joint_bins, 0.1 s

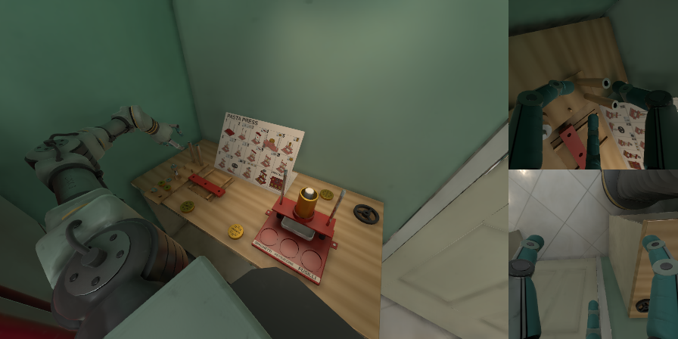R joints 81 59 -66 123 -135 134 126, 399 -287 191, 0 0 -100, 37 93 0, 142, tips 0 -82 147, 71 41 147, -71 41 147. L joints 100 99 -101 61 -93 59 -37, 355 834 170, 60 24 -77, 71 28 64, 62, tips 0 39 147, 34 -20 147, -34 -20 147. Torso joints 309. Base. Head 44 39. Camera 86 61 594, 56 53 -64, 69 -72 0

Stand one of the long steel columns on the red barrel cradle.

128 128 128 128 128 128 128 255 128 128 128 128 128 128 128 128 128 126 126 131 130 121 131 124 106 128 126 128 126 129 128 130 130 128 128 128 128 128 128 128
